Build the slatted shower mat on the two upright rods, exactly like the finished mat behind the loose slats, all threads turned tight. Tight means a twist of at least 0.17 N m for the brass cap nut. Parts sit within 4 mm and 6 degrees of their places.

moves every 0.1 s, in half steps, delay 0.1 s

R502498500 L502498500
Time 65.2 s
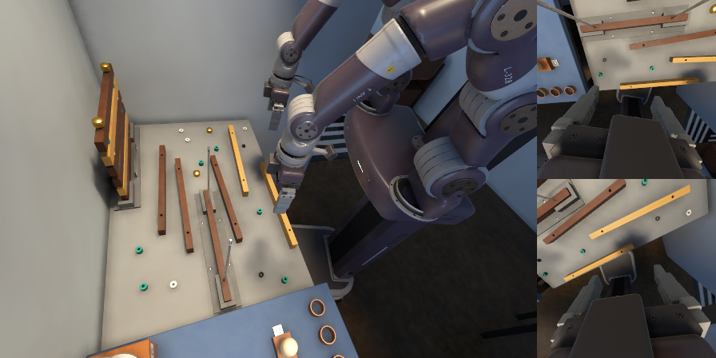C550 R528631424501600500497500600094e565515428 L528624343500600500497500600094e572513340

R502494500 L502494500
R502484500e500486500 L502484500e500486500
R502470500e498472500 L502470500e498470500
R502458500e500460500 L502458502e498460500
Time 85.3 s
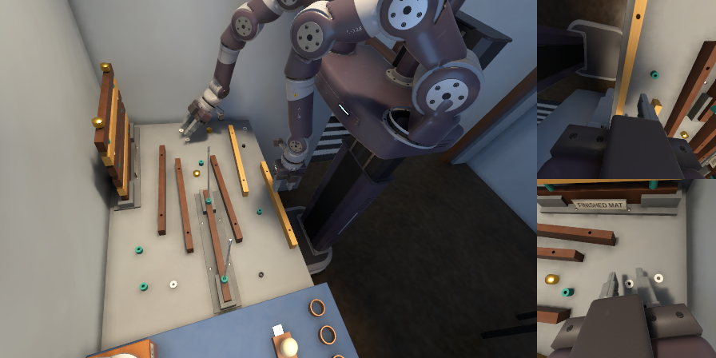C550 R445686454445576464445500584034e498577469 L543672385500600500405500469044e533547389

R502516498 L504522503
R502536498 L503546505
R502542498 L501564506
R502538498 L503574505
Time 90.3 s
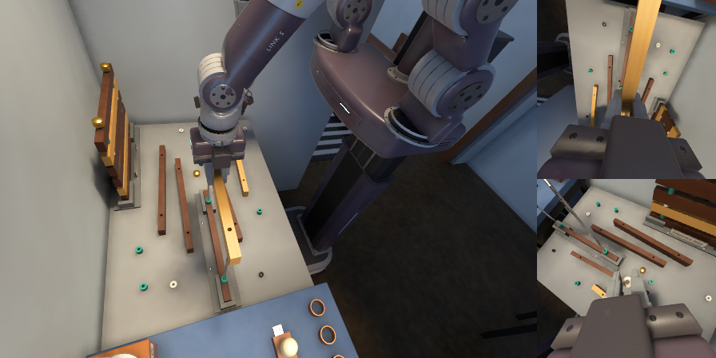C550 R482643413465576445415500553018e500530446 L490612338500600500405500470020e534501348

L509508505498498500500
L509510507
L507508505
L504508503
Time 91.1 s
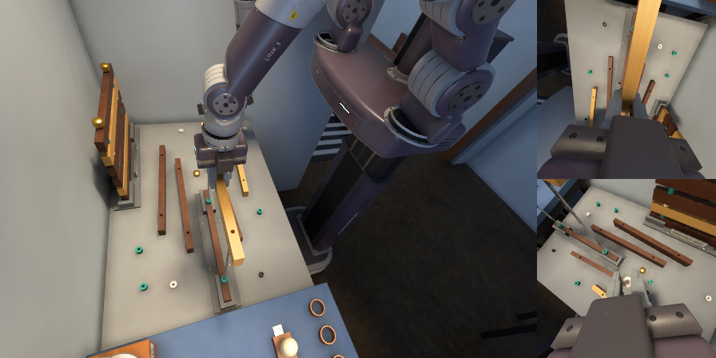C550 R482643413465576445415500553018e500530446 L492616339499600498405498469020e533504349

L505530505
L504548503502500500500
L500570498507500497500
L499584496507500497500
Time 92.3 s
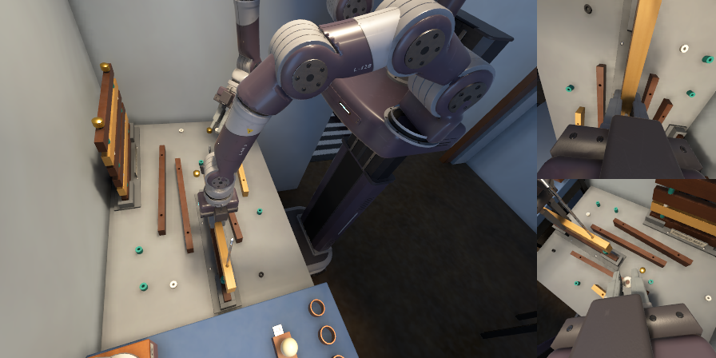C550 R482643413465576445415500553018e500530446 L492666339500600499405500469020e521544346

L504560501
L502540500
L502522500
L502512500500500500515
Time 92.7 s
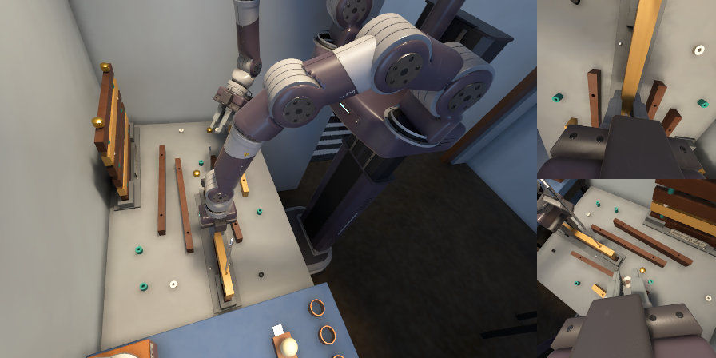C550 R482643413465576445415500553018e500530446 L491679339499600499405499469020e521558346

hold
hold
L502496500
R502498500
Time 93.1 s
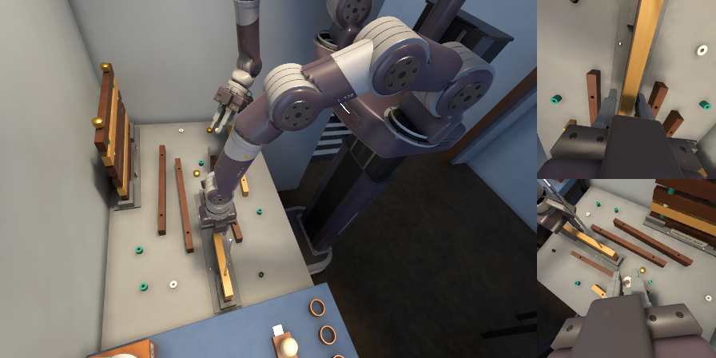C550 R482643413465576444415500553018e500530446 L492680340499600499405499469035e521560346

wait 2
L502486500
L502470500
L502456500
L502450498502502502500
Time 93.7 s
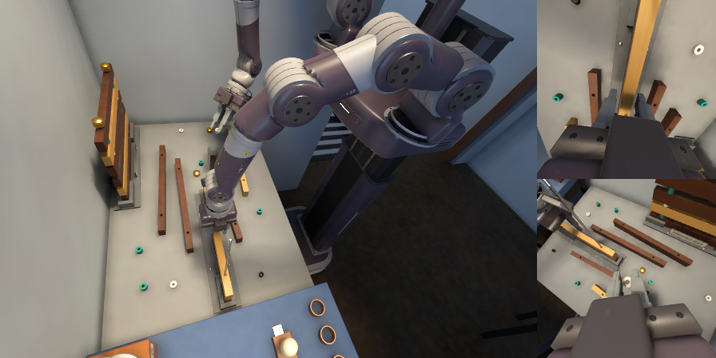C550 R482643413465576444415500553018e500530446 L491677340499600499405499469035e521556346

L499460494503508508500
L495476489504516513500
L494486483500522516500
L497490481492524517500
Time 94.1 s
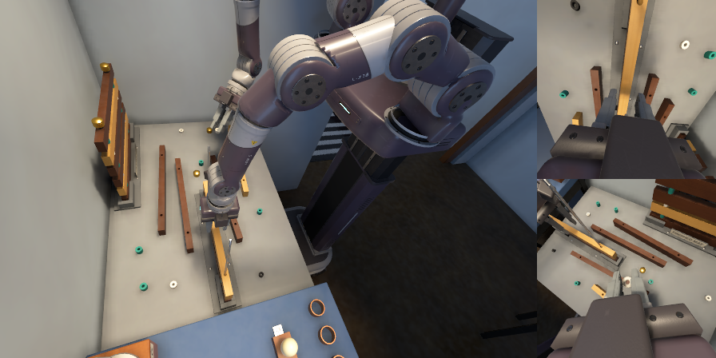C550 R482643414465576444415500553018e500530446 L491668338493600501403494475035e521547344

L499490482486522514500
L498492486484520510500
L500492486481518507500
L505490480473518502500
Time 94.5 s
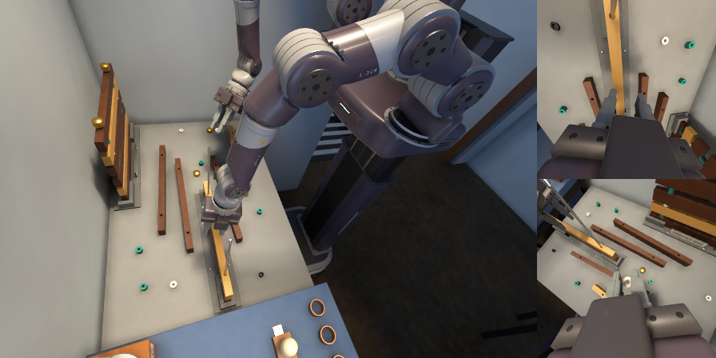C550 R483643414465576445415500553018e500530446 L490667335482598496402482493035e522545343

L512492475468520498500
L509492477468518496500
L509490479469516492500
L509488481469514488500
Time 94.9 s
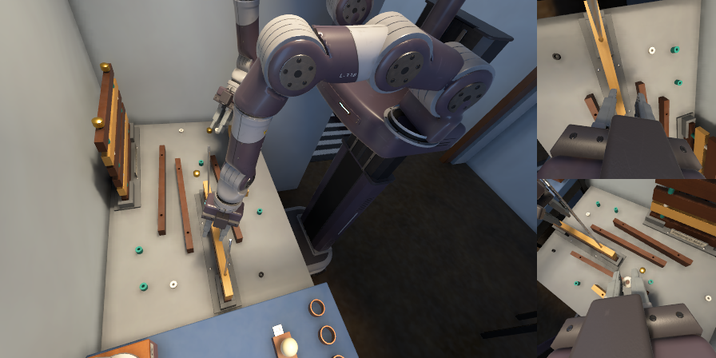C550 R482643413465576445415500553018e500530446 L490665330481595475402483512035e515543348

L509490481471510488500
L509490481476506486500
L506490483482504487500
L506492487489500492500
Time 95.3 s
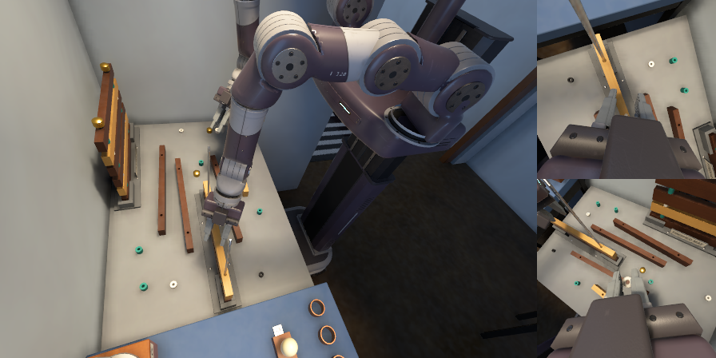C550 R482643414465576445415500553018e500530446 L491663326486590460402495521035e514544352

L505492491495498495500
hold
hold
hold
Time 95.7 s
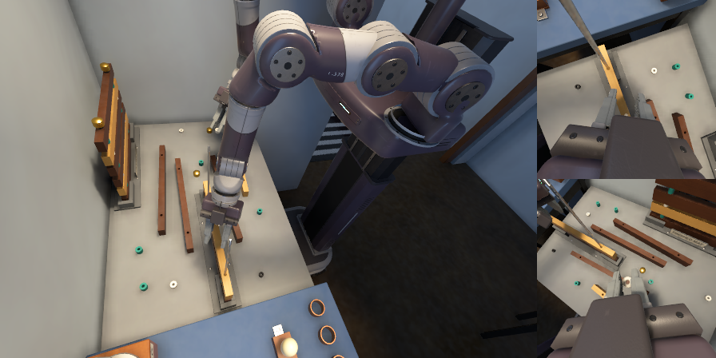C550 R482643414465576444415500553018e500530446 L492662324491589455402500521035e514544353

B503501500
B513505500
B526511499
B538516499
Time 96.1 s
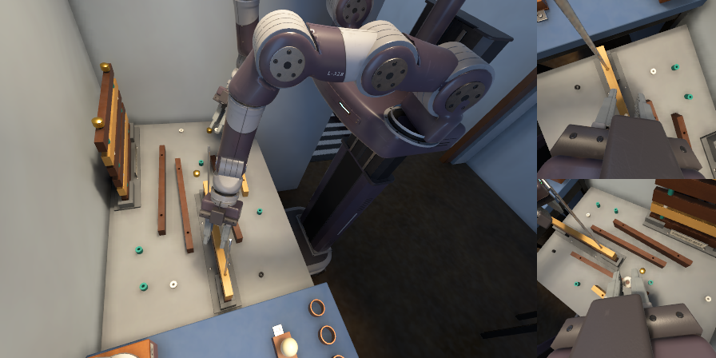C550 R481642413465575444415500553018e498530445 L491661323490589454402500521035e512544351

B545518499
B546519499
B541517499
B531513500
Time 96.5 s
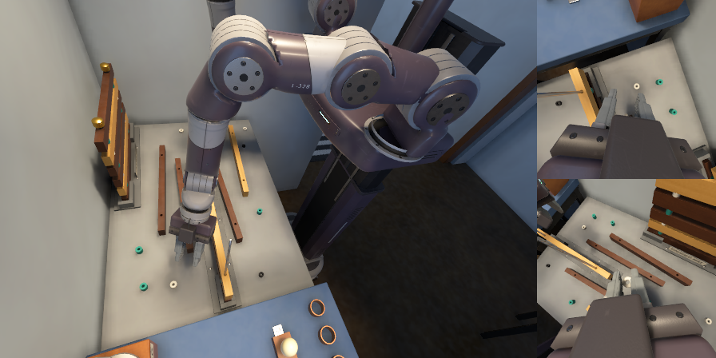C550 R465643399466576445415500553018e483530432 L474662309491589455402501521035e497544338

B517507500
hold
hold
hold
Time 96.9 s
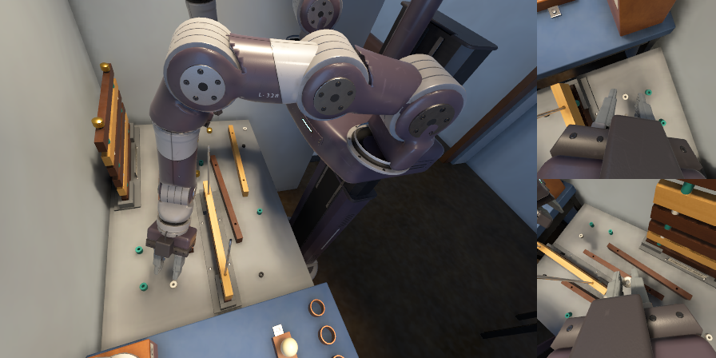C550 R458643393465576445415500553018e476530426 L467662303491589455402500521035e489543332

L498500498
hold
hold
hold
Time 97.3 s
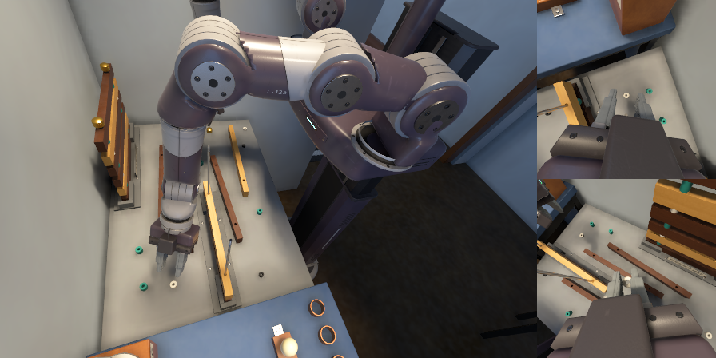C550 R458643393465576445415500553018e476530426 L467662304491589455402500521035e489544332

hold
hold
hold
R507488493500498500500 L500512498498502500500
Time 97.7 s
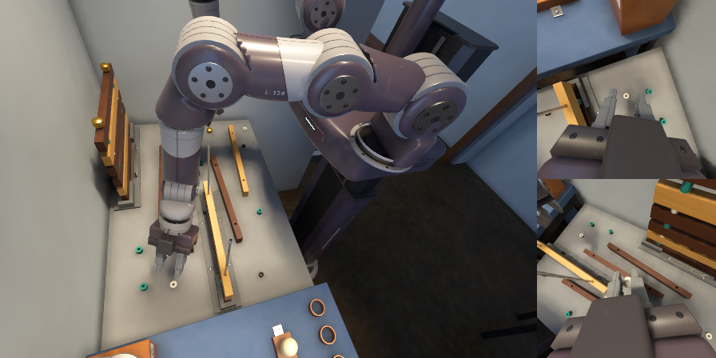C550 R458643393465576445415500553018e476530426 L468662304491589455402500521035e489544332

R514472486 L498526498496504501500
R524450475500502498500 L497538495492510503500
R533432464501506496500 L497550495486518502500
R540422457500510498500 L497558495481524505500
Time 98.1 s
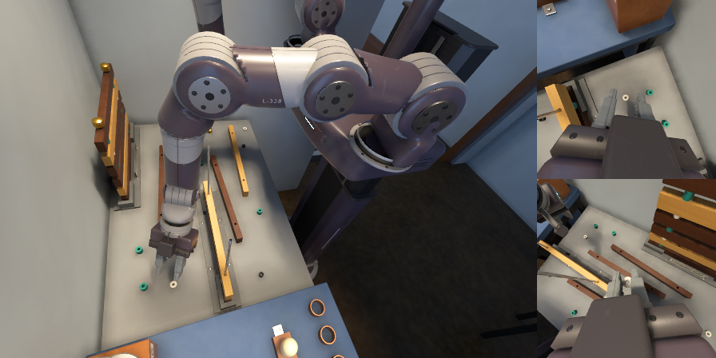C550 R462635390465576446416501554018e481520420 L466669303487586451404501527035e490554334

R545420454498512500500 L497558495479526507500
R550426446498510502500 L494554499483522510500
R555434441 L496548499486518510500
R556450443498494502500 L498536500493512507500
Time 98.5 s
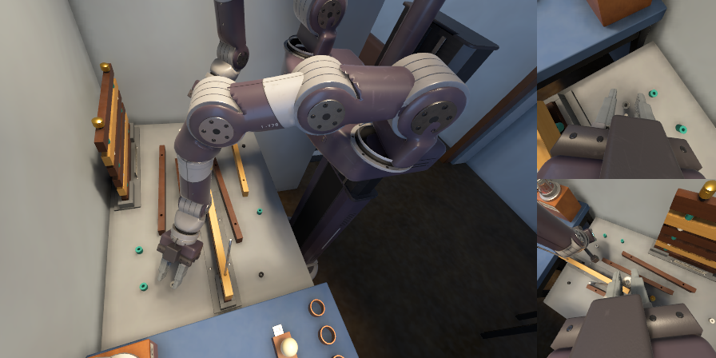C550 R472618379461576449421500561018e496504407 L465682302475578442409502542035e493571337

R553468451497486504500 L498524500497506506500
R537486467498486502500
R521500481500490498500 L500502502
R509504491
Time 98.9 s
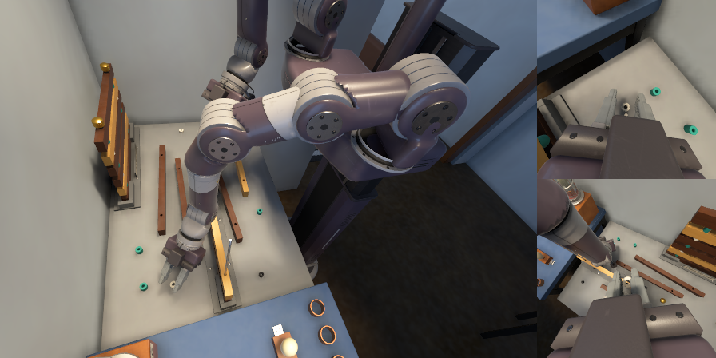C550 R481613370463575445417499555018e502500403 L465686302470575442411500546035e495575337

hold
hold
hold
hold
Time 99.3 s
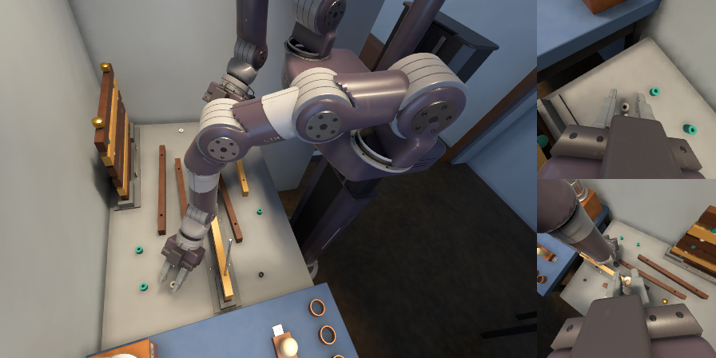C550 R482613369465576445415500553018e502501402 L464686302470576442411500546035e495575337

hold
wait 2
R501506506 L501516504
R500514512 L501534506
R499514510 L499538506
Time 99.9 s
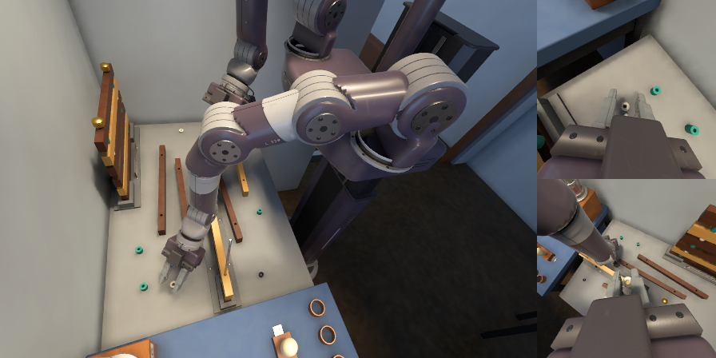C550 R481615370465576445415500553018e501502402 L464690303470575442411500545035e496580338

R502512502 L501536506
R502498500 L502498500
hold
hold
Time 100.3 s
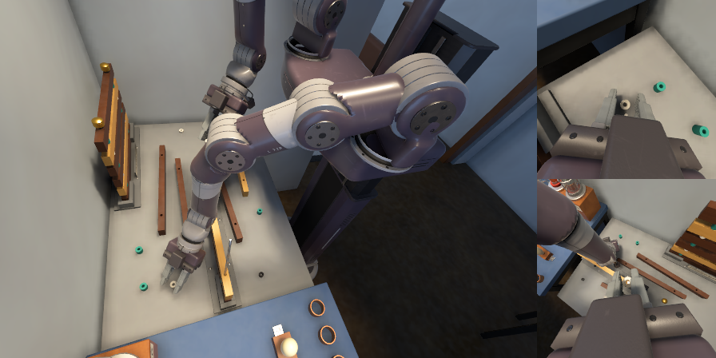C550 R481616371465576445415500553018e500503402 L464692303470575442411500546035e498583338

hold
hold
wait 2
Re505498505 L502496500e494498501
R502496500e511498508 Le490496501
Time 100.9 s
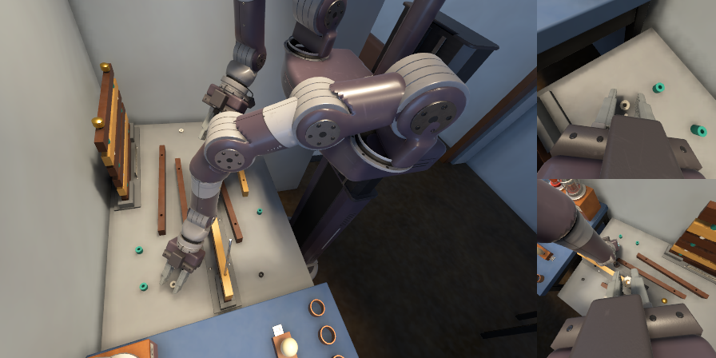C550 R481616371465576445415500553018e500503402 L464692303470576442411500546035e497582338

Re514498512 Le486496500
Re518500515 Le486496500
Re520500515 L500498500e486496500
Re520502515 Le486498500
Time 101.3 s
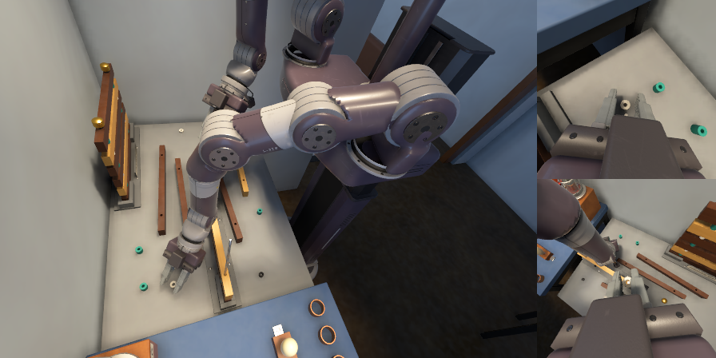C550 R481615371465576445415500553018e504503405 L464692303470576442411500546035e494581338

Re522502517 Le488498500
R502498500e520504517 Le492498501
R502500500e514506512 Le494500501
Re509506507 L502500500e496502501
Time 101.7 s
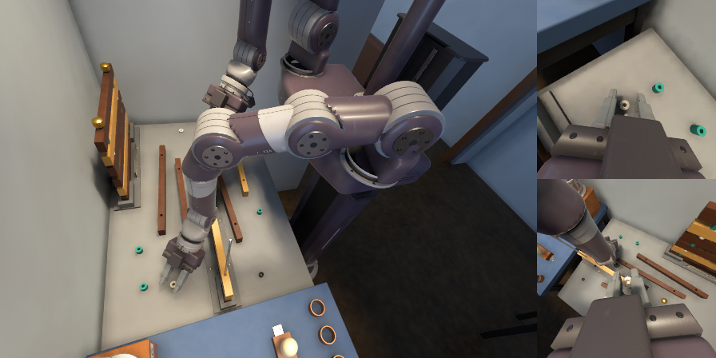C550 R481615371465576445415500553018e509503408 L464692303470576442411500546035e492581338

hold
hold
hold
hold
